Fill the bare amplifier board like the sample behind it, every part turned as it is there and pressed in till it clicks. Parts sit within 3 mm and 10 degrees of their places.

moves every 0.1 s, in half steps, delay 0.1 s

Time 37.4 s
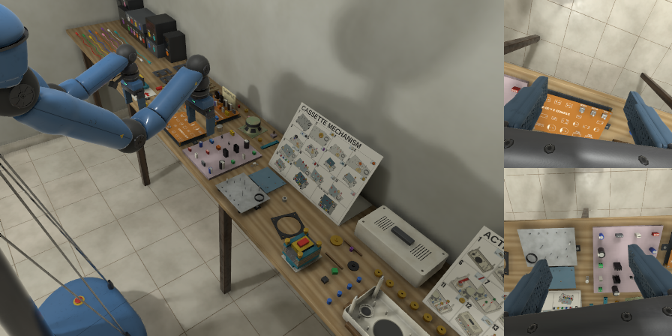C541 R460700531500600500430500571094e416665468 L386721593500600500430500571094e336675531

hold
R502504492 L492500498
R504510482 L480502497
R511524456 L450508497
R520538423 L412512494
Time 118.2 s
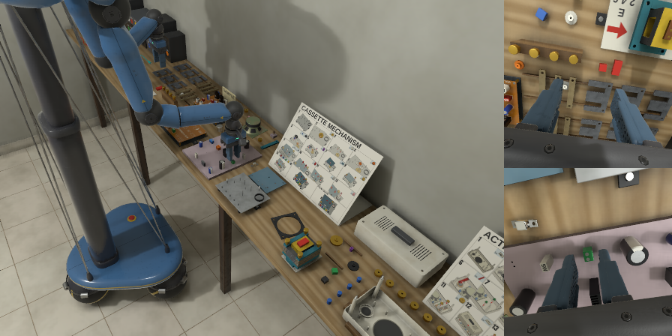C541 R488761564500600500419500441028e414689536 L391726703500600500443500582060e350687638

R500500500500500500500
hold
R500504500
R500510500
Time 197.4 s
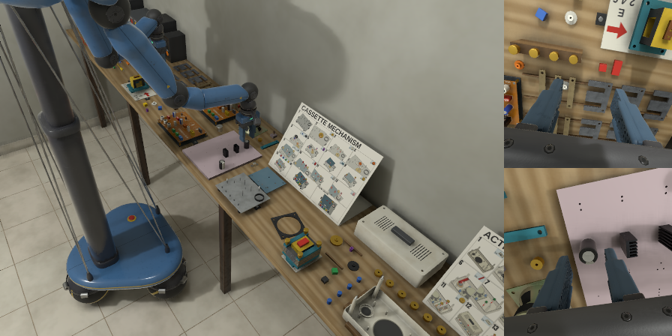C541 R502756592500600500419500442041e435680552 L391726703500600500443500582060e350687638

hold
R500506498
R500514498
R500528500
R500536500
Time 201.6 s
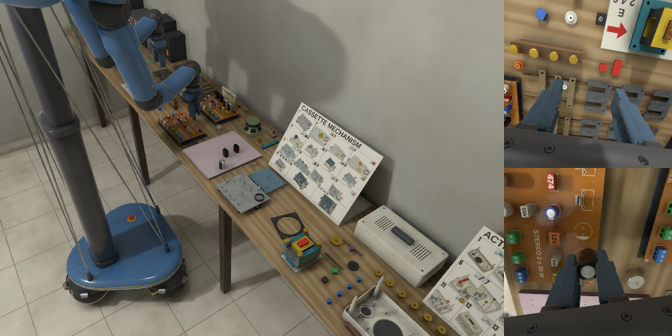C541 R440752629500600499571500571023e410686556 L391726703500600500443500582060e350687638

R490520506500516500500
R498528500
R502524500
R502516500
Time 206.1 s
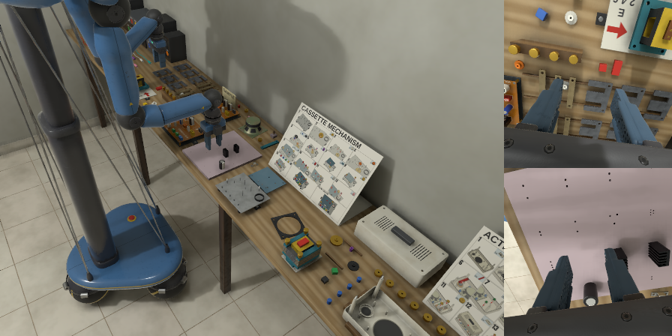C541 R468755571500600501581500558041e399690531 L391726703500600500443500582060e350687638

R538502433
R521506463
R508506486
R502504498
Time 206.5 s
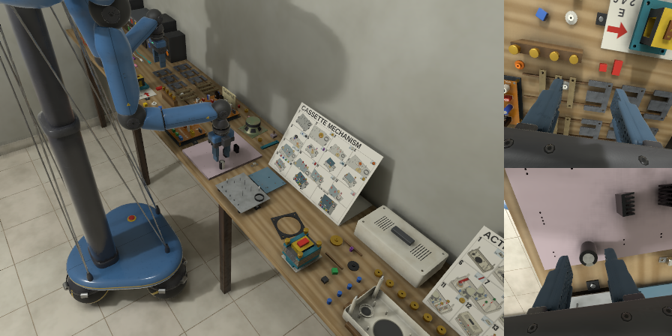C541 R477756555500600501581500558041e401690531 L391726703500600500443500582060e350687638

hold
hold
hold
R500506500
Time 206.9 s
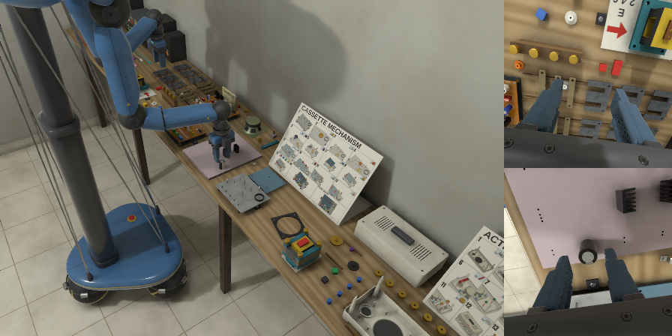C541 R477756556500600500581500558041e401690531 L391726703500600500443500582060e350687638

R500514500
R500528500
R500536500
R500530500
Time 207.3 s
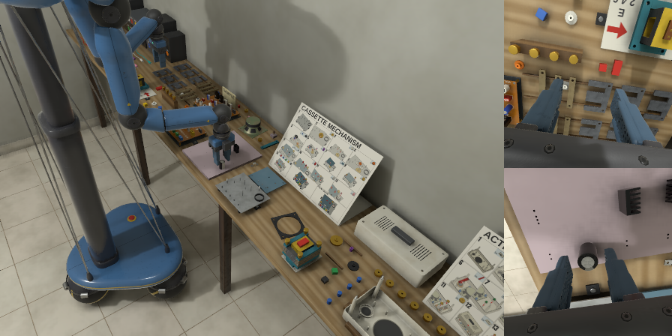C541 R477761556500600500581500558041e401690531 L391726703500600500443500582060e350687638

R500518500
R500508500
hold
hold
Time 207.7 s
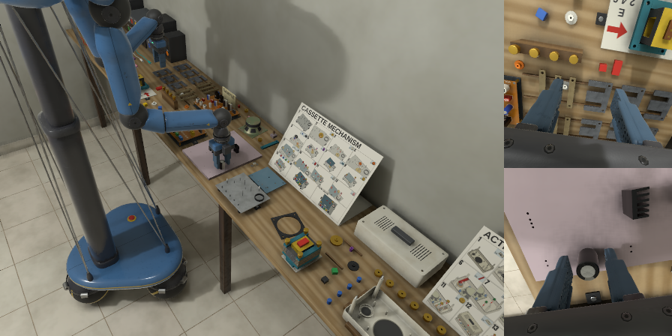C541 R477764556500600500581500558041e402690531 L391726703500600500443500582060e350687638

R500500500500500500460
hold
hold
hold
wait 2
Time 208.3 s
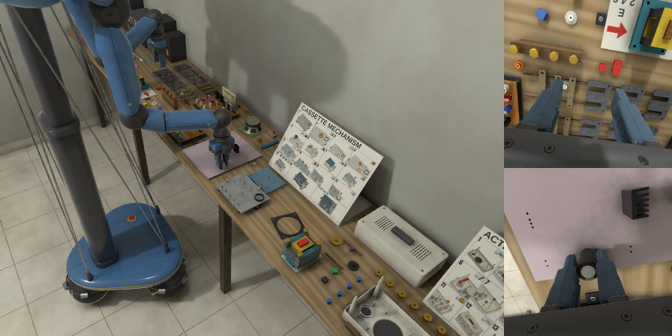C541 R477764556500600500581500558024e402690531 L391726703500600500443500582060e350687638

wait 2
R498488498
R498472498
R500450500
R500434502
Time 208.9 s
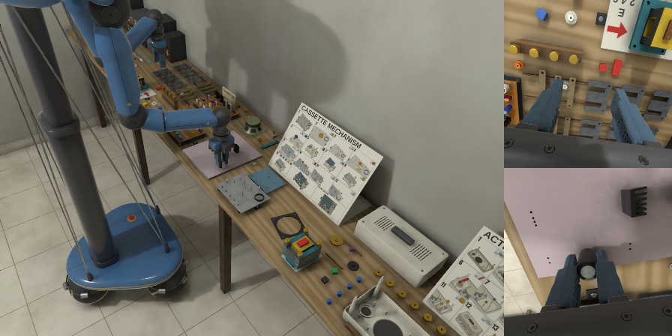C541 R476761555500600500581500558023e401690531 L391726703500600500443500582060e350687638

R494444512
R485466528
R470486559
R456496589
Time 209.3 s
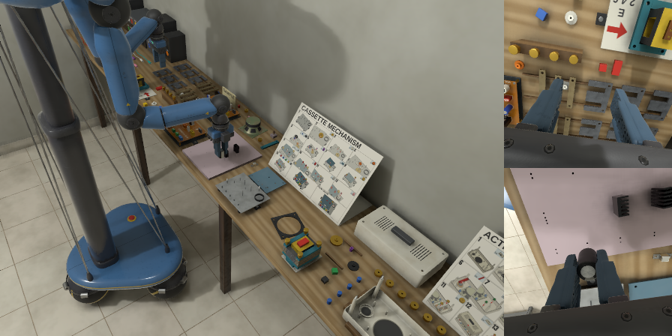C541 R475750558500600500581500558023e400690531 L391726703500600500443500582060e350687638

R445500607
R441500614
R441500616
R443500617
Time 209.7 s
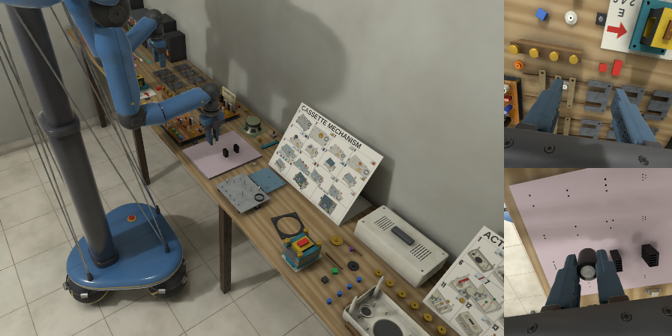C541 R462750584501600499581500558023e402690533 L391726703500600500443500582060e350687638

R443500617
R443500615
R445500611
R449500603
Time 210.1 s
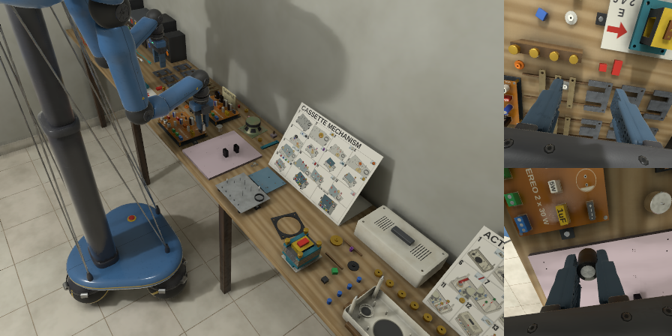C541 R450750609500600500581500558023e407689543 L391726703500600500443500582060e350687638

R464506573
R479514539
R492530516
R500540504
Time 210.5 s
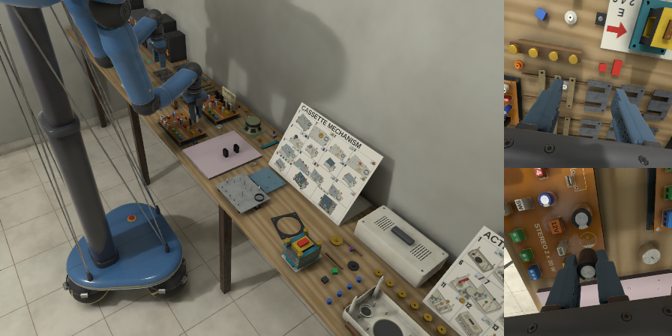C541 R443751622500600500581500558023e409688550 L391726703500600500443500582060e350687638

R502532500
R500520500
hold
hold
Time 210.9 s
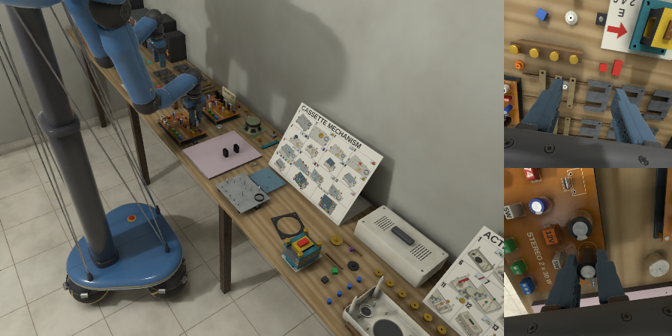C541 R443758623500600500581500558023e409687551 L391726703500600500443500582060e350687638

hold
hold
R500500498
R500504498
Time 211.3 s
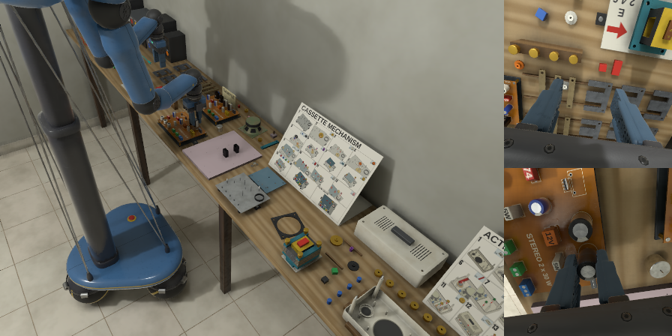C541 R443759623500600500581500558023e409687551 L391726703500600500443500582060e350687638

R500508500
R500510500
R500510500
R500508500
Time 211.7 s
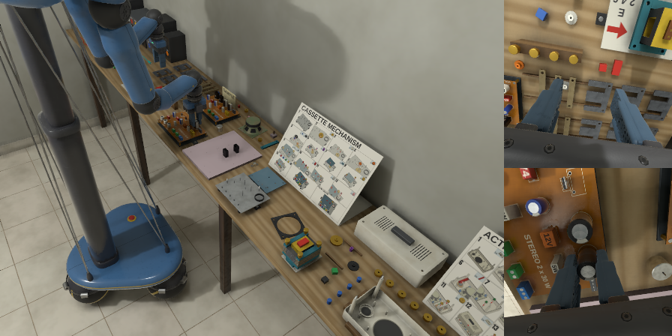C541 R443760623500600500581500558023e409687551 L391726703500600500443500582060e350687638

R500510500
R500512498
R500514498
R500516498
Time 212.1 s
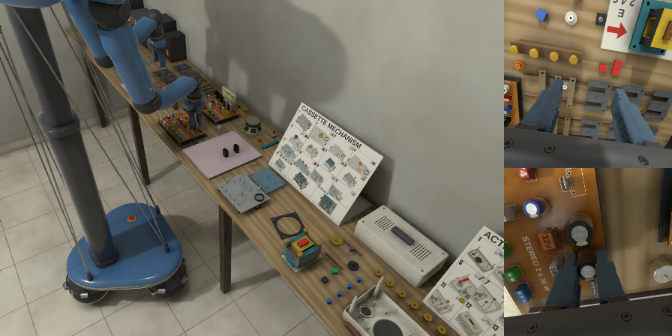C541 R443762623500600501581499558023e409687552 L391726703500600500443500582060e350687638

R500516498
R500518498
hold
hold
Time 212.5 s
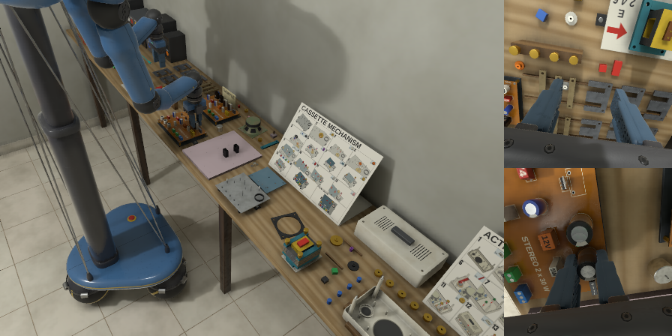C541 R443762623500600500581500558023e410687552 L391726703500600500443500582060e350687638

R500508498
R498502498500500500510
R498500498500500500508
hold
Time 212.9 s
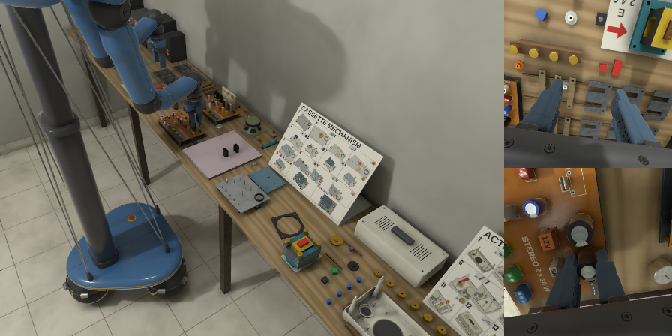C541 R443762623500600500581500558023e409687551 L391726703500600500443500582060e350688638

hold
hold
hold
R502498500
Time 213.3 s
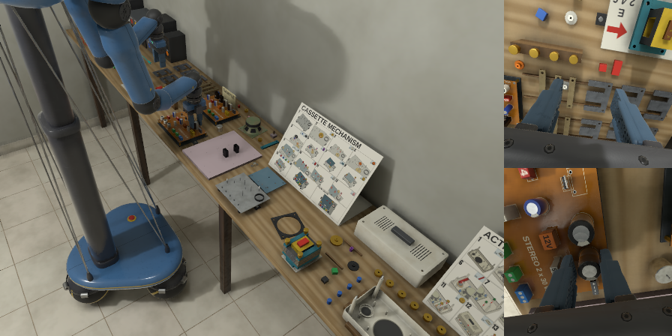C541 R442762622500600500581500558031e409687551 L391726703500600500443500582060e350687638

R502494500
R500488500
R500476500
R500466498
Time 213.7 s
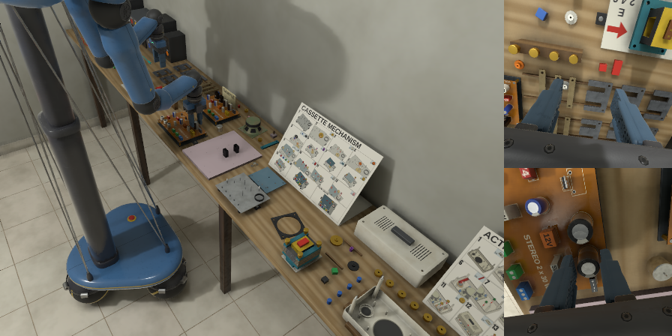C541 R443760622500600500581500558031e409687551 L391726703500600500443500582060e350687638

R508472490
R525484481
R553494459
R580498436
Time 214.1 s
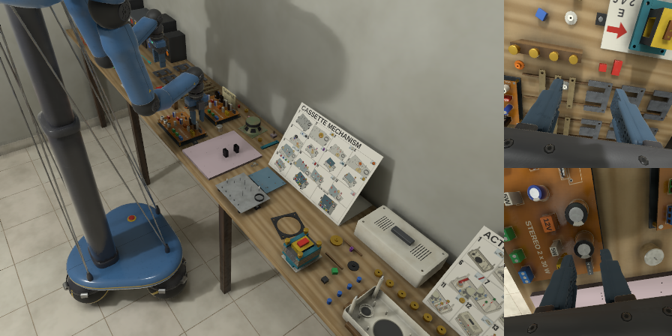C541 R447755619500600501581500558031e409688549 L391726703500600500443500582060e350687638

R596500423
R600500419
R602500417
R602500419
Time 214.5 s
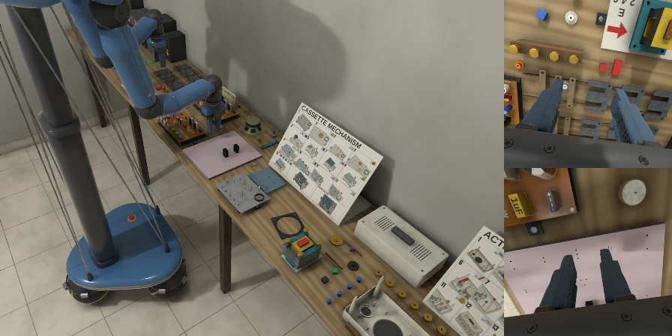C541 R468755602499600501581500558031e412688545 L391726703500600500443500582060e350687638

R598500423
R590500428
R565502450
R535504473
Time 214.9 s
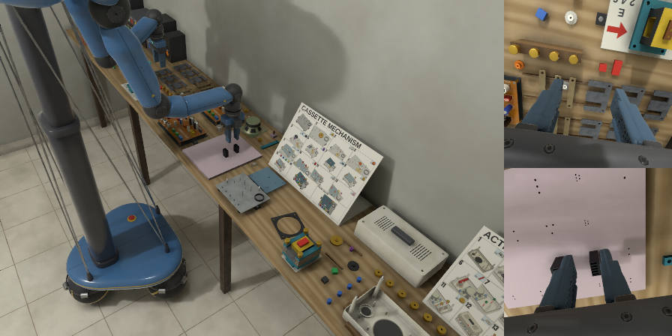C541 R488755586500600501581500558031e420687544 L391726703500600500443500582060e350687638

R514504488
R502504496
hold
R500500502
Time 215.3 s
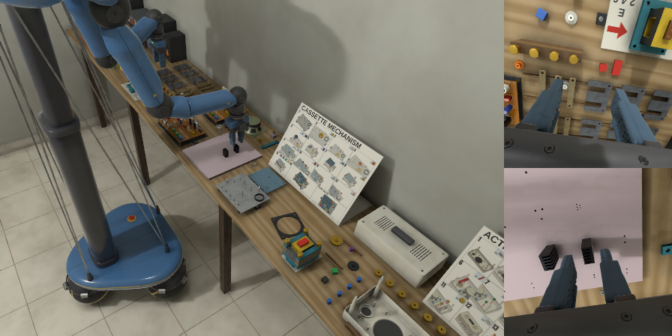C541 R491756583500600500581500558031e422686544 L391726703500600500443500582060e350687638

hold
hold
R500504500
R500512500
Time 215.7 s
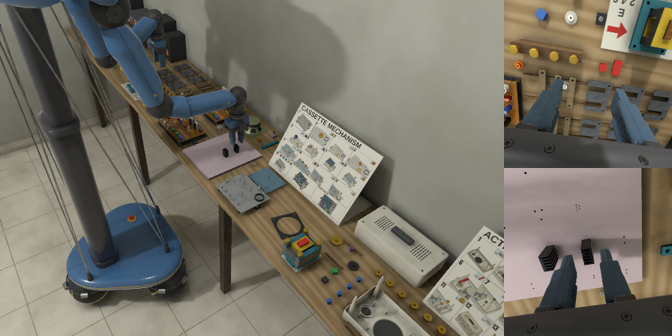C541 R491756584500600500581500558031e422686544 L391726703500600500443500582060e350687638

R500522500
R500530500
R500524500
R500514500
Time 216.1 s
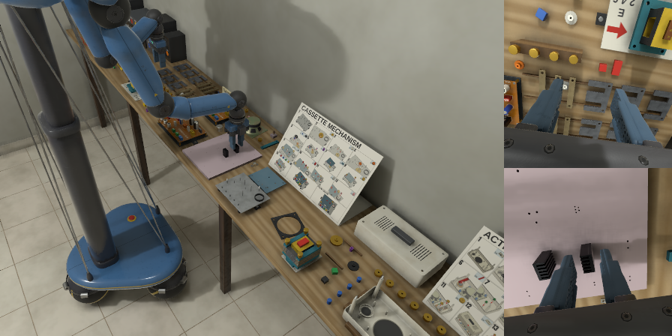C541 R491761584500600500581500558031e423686544 L391726703500600500443500582060e350687638

R500506500
hold
hold
R500500500500500500469
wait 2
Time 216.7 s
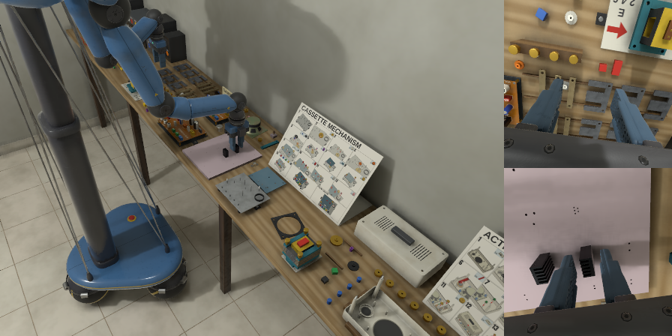C541 R491763584500600500581500558031e424686545 L391726703500600500443500582060e350687638

hold
hold
hold
hold
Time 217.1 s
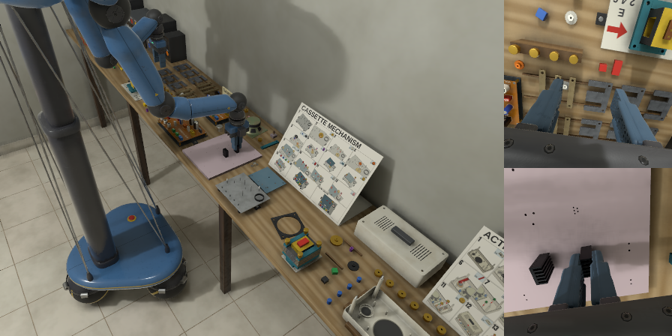C541 R491763584500600500581500558013e424686545 L391726703500600500443500582060e350687638

hold
R498488500
R498472500
R500450500
R500434500500498500500
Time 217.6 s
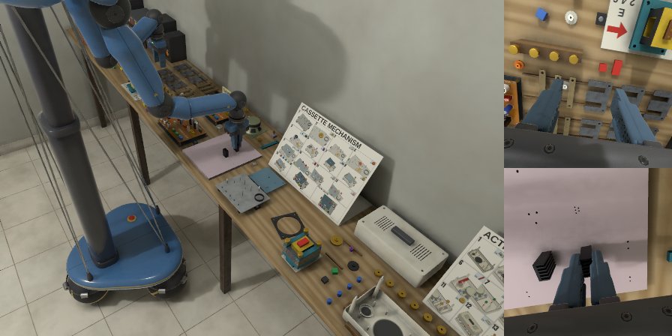C541 R491760584500600500581500558013e423686544 L391726703500600500443500582060e350687638

R492444506498490500500
R482466516498476502500
R463486537500450502500
R444496557500424500500
